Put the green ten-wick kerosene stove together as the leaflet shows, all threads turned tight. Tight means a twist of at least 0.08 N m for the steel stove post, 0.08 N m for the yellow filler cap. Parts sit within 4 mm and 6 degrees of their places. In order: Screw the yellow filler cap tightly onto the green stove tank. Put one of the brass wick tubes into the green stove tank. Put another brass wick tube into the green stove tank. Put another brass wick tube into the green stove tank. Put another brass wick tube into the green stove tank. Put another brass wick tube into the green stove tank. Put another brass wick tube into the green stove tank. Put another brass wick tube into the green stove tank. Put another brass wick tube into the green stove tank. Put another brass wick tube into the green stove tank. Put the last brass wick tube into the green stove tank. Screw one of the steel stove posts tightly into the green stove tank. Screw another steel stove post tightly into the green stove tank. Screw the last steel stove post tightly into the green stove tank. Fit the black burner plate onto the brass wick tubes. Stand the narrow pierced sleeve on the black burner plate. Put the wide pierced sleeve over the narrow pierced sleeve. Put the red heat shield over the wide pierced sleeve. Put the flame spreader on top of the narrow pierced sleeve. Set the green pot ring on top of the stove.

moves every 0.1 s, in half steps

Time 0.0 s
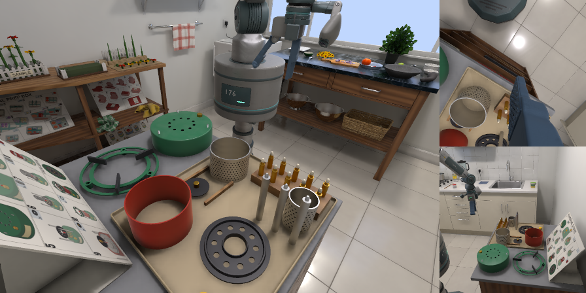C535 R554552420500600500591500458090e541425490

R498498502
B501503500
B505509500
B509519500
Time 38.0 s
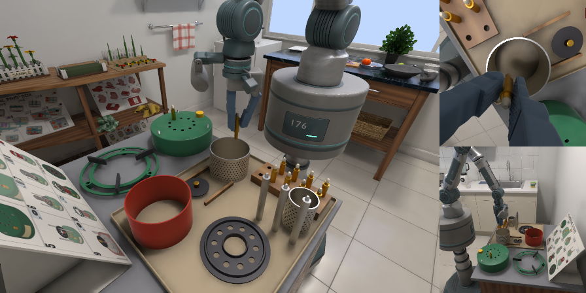C535 R511577385501600499400501493013e551434419

R407512574502512502500
R407514574500512502500
R407514574501512504500
R407514574503512504500
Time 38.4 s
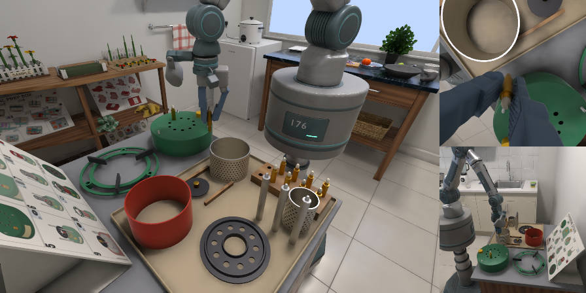C535 R492580400501600499400501501013e540438426

R409514573502512502500
R408514571500510502500
R406512572500510502500
R406512572502512502500
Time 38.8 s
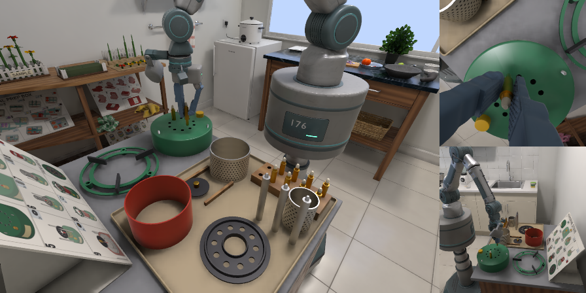C535 R472583414500600499400501509013e528444433

R412514571502512502500
R432512557500508502500
R455506538500506502500
R479500518
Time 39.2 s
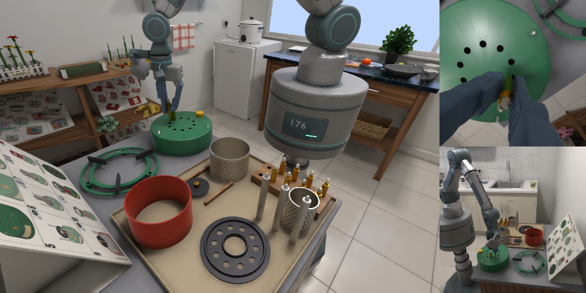C535 R457585426501600499401501515013e520450439

R493500507
hold
R502498502
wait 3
R504496499
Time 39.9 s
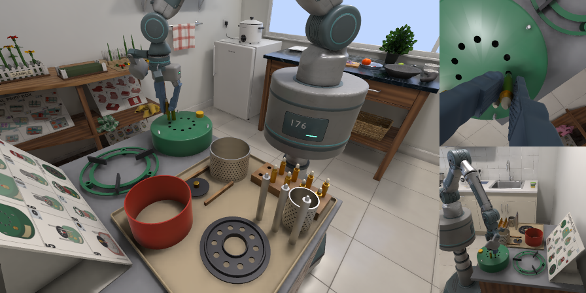C535 R456586427500600500401500516013e520451439

hold
hold
hold
R503506504
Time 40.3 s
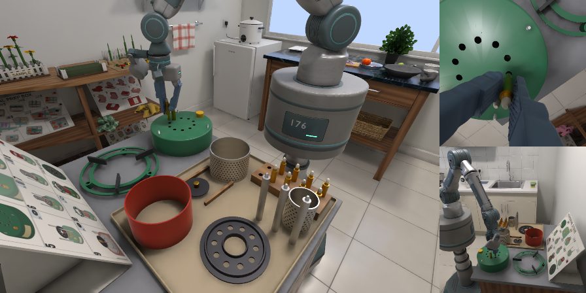C535 R457586426500600500401500516013e520451439

R503514504
R503516504
R502514502
R504518501
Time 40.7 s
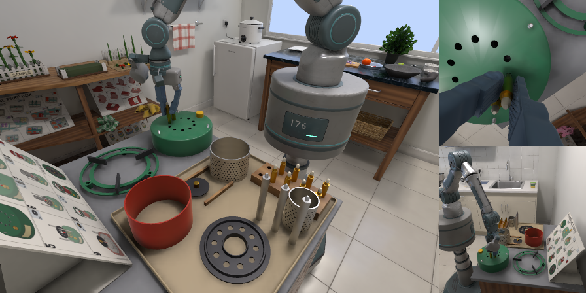C535 R457589427500600500401500516013e518453439

R504522501
R502524502
R502522502
R502512502
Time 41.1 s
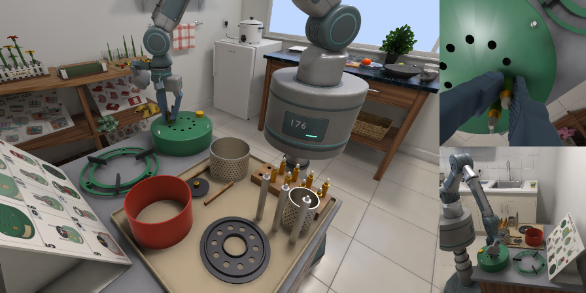C535 R457594427500600500401500516013e515456438

hold
hold
R502500502500500500510
R502500502500500500508
hold
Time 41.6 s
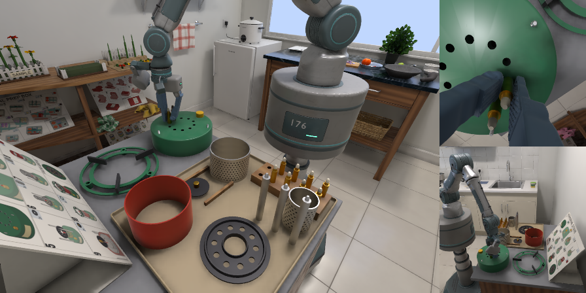C535 R457595427500600500401500516020e515456438

hold
hold
hold
R502490500
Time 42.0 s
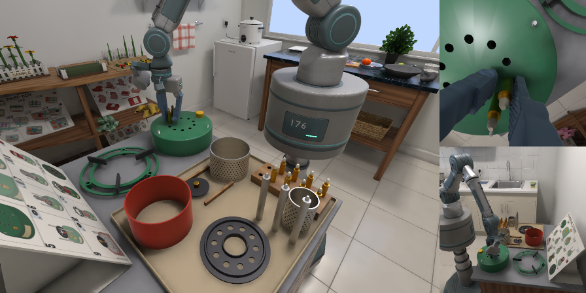C535 R457595427500600500401500516021e515456438

R500480500
R500466500
R500458502
R502442502
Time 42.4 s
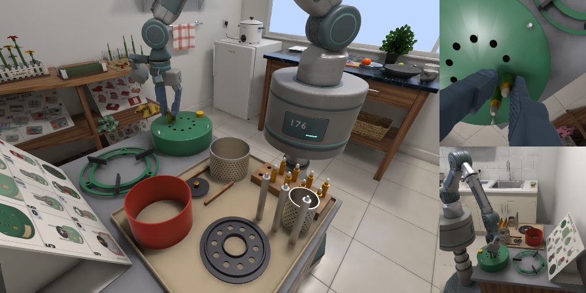C535 R456588427500600500401500516021e518453439

R504416499
R524414487500498500500
R557440468500494500500
R582476451500492500500
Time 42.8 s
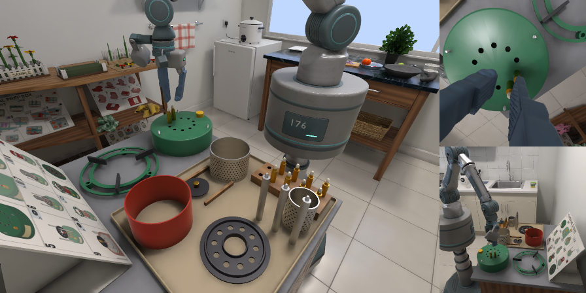C535 R463574423500600500401500513021e528444439

R593500445500490500500
R595512444500490498500
R597516444500490498500
R597516444500490498500
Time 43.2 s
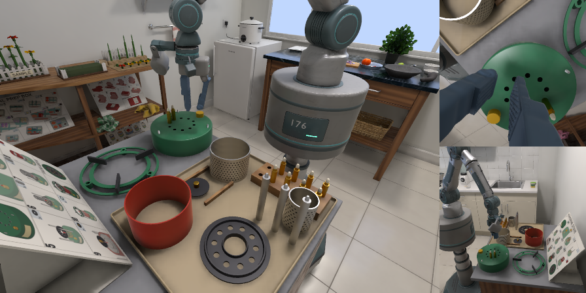C535 R483577411500600500400500506021e536438433

R596516442500490500500
R594516442498490500500
R595516444498490498500
R595516444500490498500
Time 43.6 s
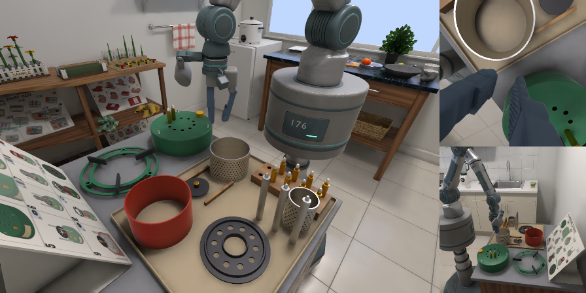C535 R502581399499600500400499499021e544436425

R596516442500490498500
R596516442498490498500
R597516444498490498500
R595516444498490498500
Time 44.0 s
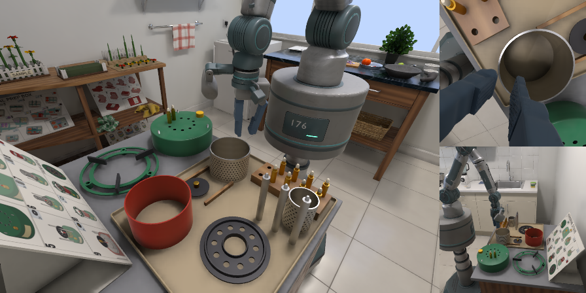C535 R521585387499600500400499492021e551435416

R594518442498490498500
R594518442500490498500
R595516444500490498500
R582514451498492498500
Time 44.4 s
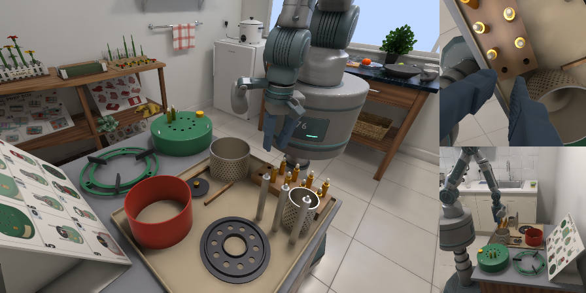C535 R540589375499600501401499485021e560436406

R560510465498494498500
R535504481
hold
hold
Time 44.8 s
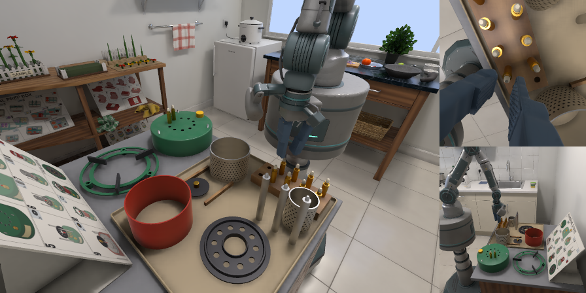C535 R547590371500600500402500483021e564437402

hold
R500500500
hold
R502510500
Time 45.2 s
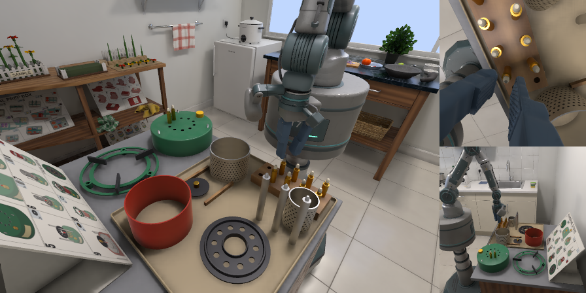C535 R547590371500600500401500483021e563438402

R502522502
R500540502
R500548502
R500548502
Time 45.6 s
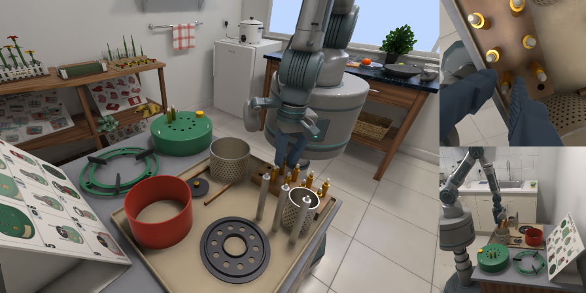C535 R547599371500600500401500483021e560443396

R500540500
R504526501
R507512503
R507502503
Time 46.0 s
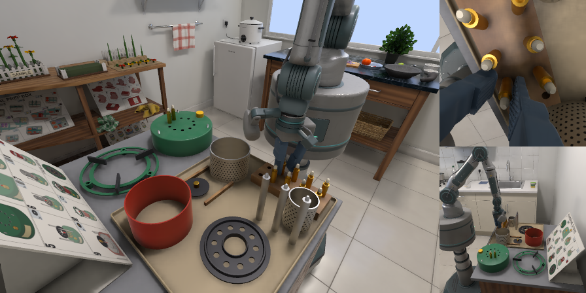C535 R547604371500600500401500483021e558448391

hold
hold
R500498502500500500487
hold
hold
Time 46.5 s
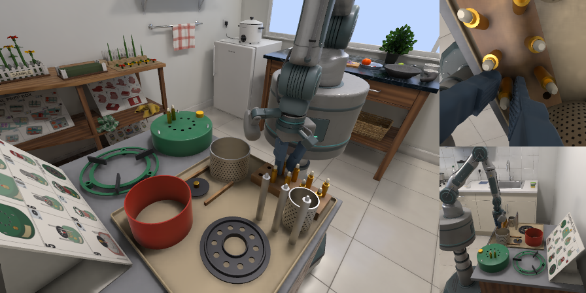C535 R547604371500600500401500483014e558448391

hold
R502494502
R502480502
R502460502
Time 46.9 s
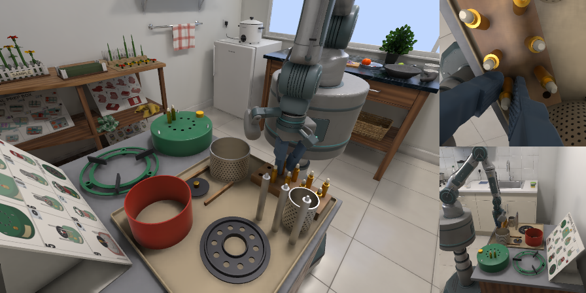C535 R547603371500600500401500483013e558447392

R500428500
R498402502
R487392509
R471402518
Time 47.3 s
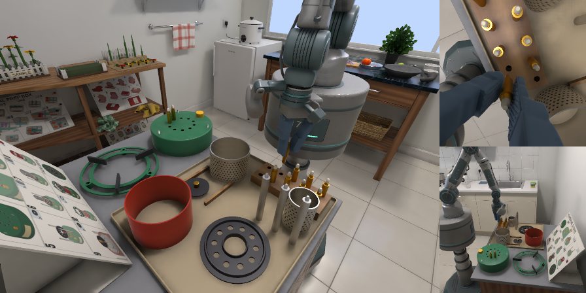C535 R547588371500600499401500483013e566434406

R441432532
R417464545502498500500
R403492554
R399504557
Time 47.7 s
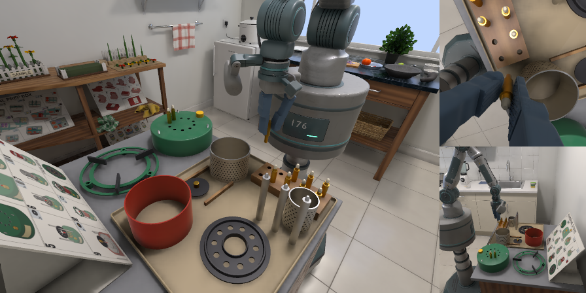C535 R531576380501600499402501482013e562430417

R399512557500500502500
R401512557
R401512557
R401512557501498504500
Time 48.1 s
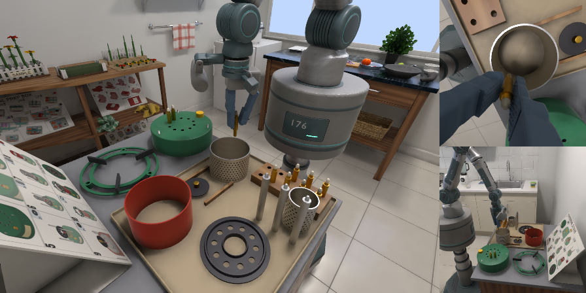C535 R511579391501600499402501482013e550434421

R401512557
R401512557
R401512557502500502500
R401512557
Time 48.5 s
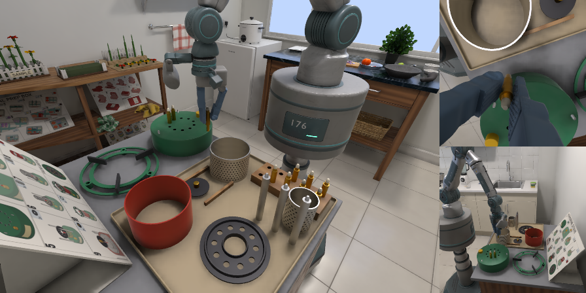C535 R490582402501600499402500481013e538439426

R401512557
R401512557500498502500
R403512556
R409512553
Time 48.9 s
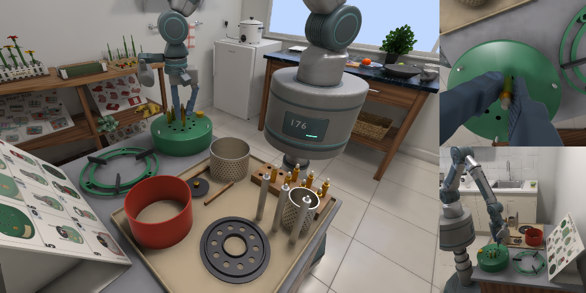C535 R470584413501600499402501480013e526446432

R429508541
R453504528
R478500515
hold
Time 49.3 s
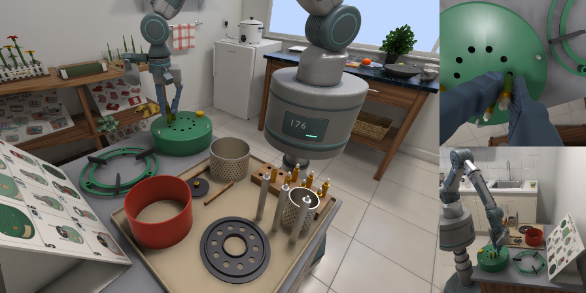C535 R458586419501600500402500480013e520451435

R500498502
hold
hold
hold
R502504500
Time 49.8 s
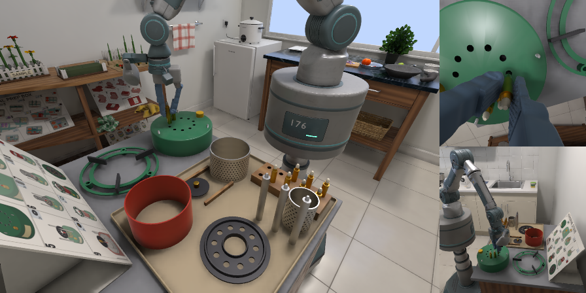C535 R458586419500600500402500480013e520451435

R502512500
R502516502
R504516501
R504518501
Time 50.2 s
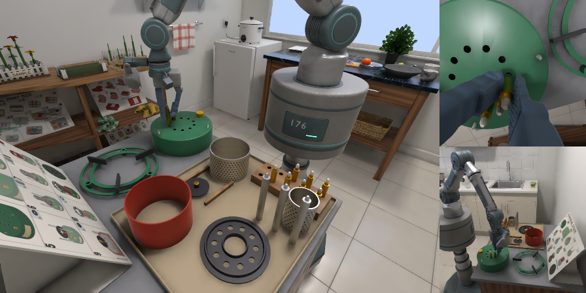C535 R458589419500600500402500480013e519453435

R502522500
R502524502
R502522502
R502512502
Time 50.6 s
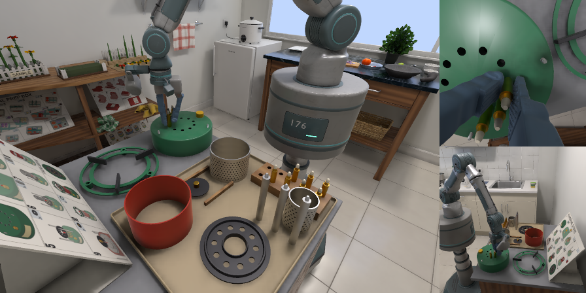C535 R458595419500600500402500480013e516456434

hold
hold
R502502502500500500510
R502502502500500500508
hold
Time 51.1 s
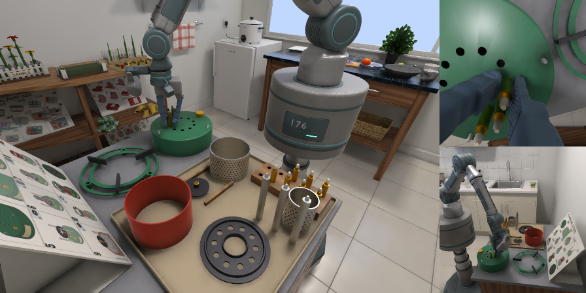C535 R458595419500600500402500480016e516456434

hold
R502490500
R502478500
R500466500
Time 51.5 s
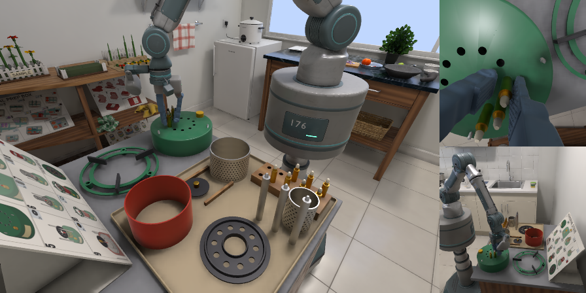C535 R458593419500600500402500480022e516456434

R500456500
R502438500
R506412499
R527412484
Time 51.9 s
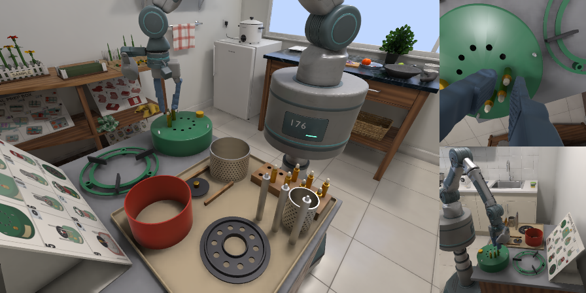C535 R458579419500600500402500480021e522449436

R560442462500498500500
R586482442
R593506436
R595516436
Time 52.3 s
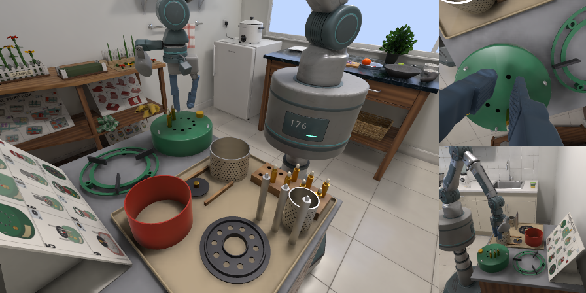C535 R475576407499600500402499479021e533441431

R595518436500498498500
R595518436
R595518436
R595518436
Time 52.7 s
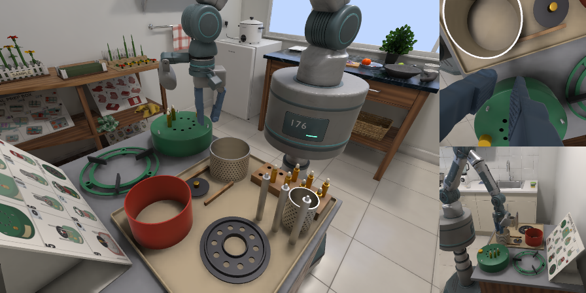C535 R492580395500600500402500478021e540438423

R595518436498498500500
R595518436
R597518436
R595520436500498498500
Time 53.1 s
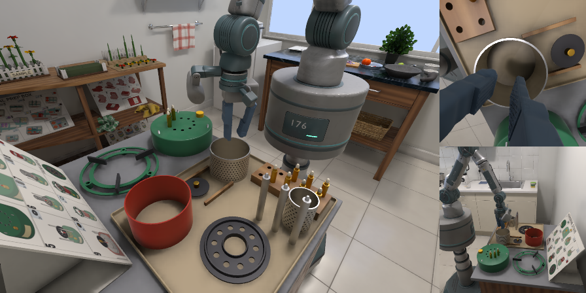C535 R513584380499600500403499477022e548438414

R595520436
R595520436
R595518436
R581516445498498498500
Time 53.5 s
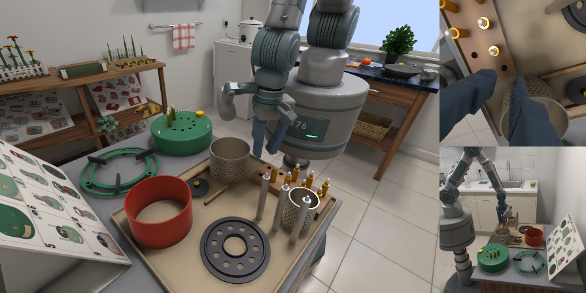C535 R530588369499600501403499476021e556439403

R561510459
R536506476
hold
hold
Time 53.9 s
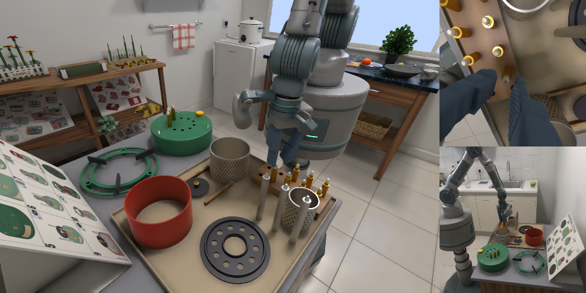C535 R539590363500600500403500476021e560440399

R500498500
hold
R502504500
R500514502
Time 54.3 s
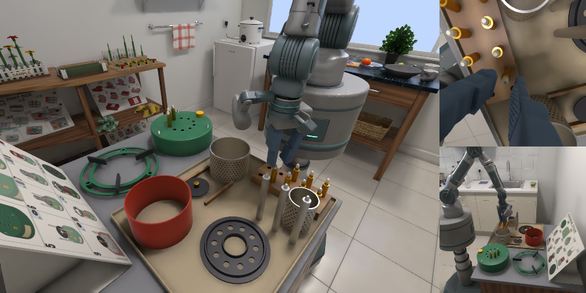C535 R539591363500600500403500476021e560441399

R500530502
R500546502
R502550502
R502544502
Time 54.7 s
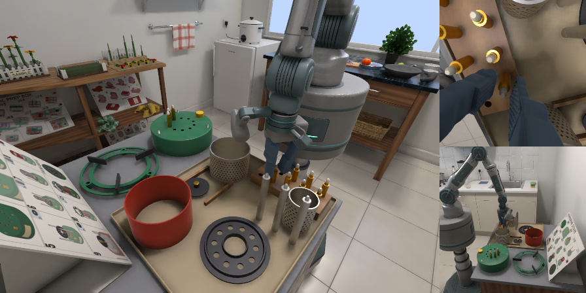C535 R539600363500600500403500476022e557447393

R505530503
R507518503
R507508503
hold
